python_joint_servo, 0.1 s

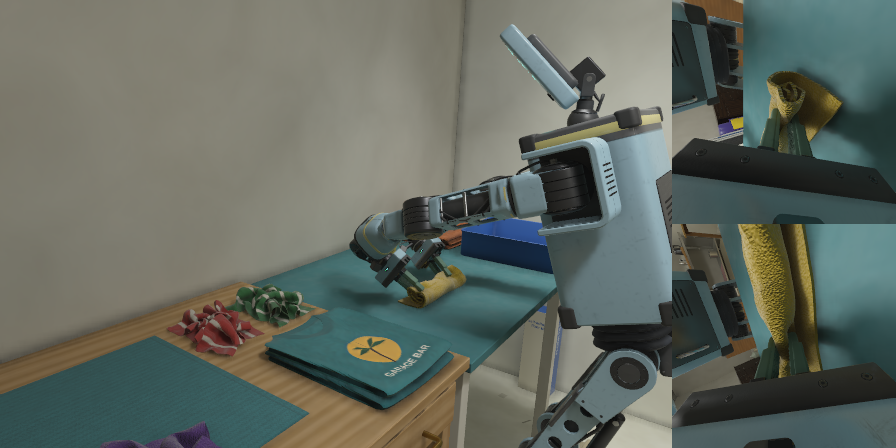R joints 90 -1 -113 28 -43 106 -58, 443 -69 836, -80 19 -57, 58 0 -81, 14. L joints 91 6 -110 34 135 -105 -58, 444 101 836, -80 -21 -57, 58 1 -81, 12. Torso joints 466. Base. Camera -260 1378 1381, 60 -76 -24, -78 -63 2
right.servo_j([1.578, -0.009, -1.965, 0.494, -0.755, 1.849, -1.013])
right.gripper.move(0.014)
left.servo_j([1.583, 0.097, -1.925, 0.598, 2.352, -1.834, -1.008])
left.gripper.move(0.012)
torso.move(0.466)
base.move(0.000, 0.000, 0.000)

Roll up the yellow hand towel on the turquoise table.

right.servo_j([1.577, -0.009, -1.965, 0.492, -0.755, 1.849, -1.011])
right.gripper.move(0.008)
left.servo_j([1.582, 0.097, -1.926, 0.597, 2.351, -1.834, -1.007])
left.gripper.move(0.006)
